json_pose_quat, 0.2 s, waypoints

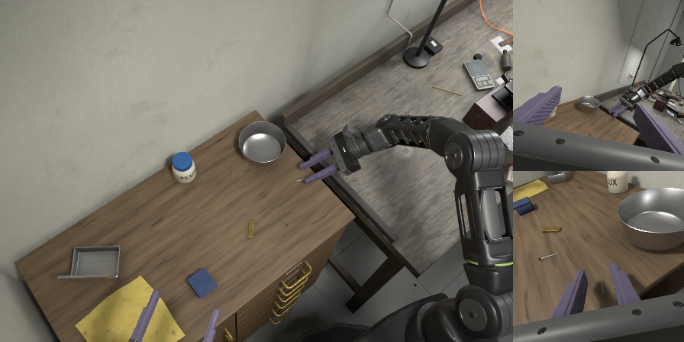R 598 -225 40, 32 76 -57, 92 -39 0, 36. L 433 283 330, 57 -82 -7, -82 -57 2, 110. Camera 216 321 1261, 35 -31 -89, -62 -78 3
{"right": {"position": [0.598, -0.225, 0.040], "rotation": [0.258, -0.737, -0.490, -0.388], "gripper": 0.036}, "left": {"position": [0.433, 0.283, 0.330], "rotation": [0.323, 0.652, -0.331, 0.601], "gripper": 0.110}}

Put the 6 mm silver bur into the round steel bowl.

{"right": {"position": [0.600, -0.221, 0.034]}, "left": {"rotation": [0.322, 0.652, -0.331, 0.601]}}
